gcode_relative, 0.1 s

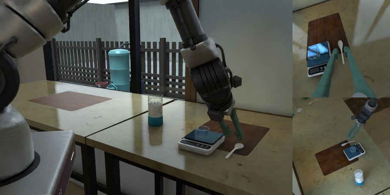R 620 209 992, 49 45 -75, 67 -75 -1, 19. Camera 270 -488 1290, 12 96 -24, 99 -13 -2

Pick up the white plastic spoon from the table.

G91 G1 X-1.2 Y0.6 Z-14.2
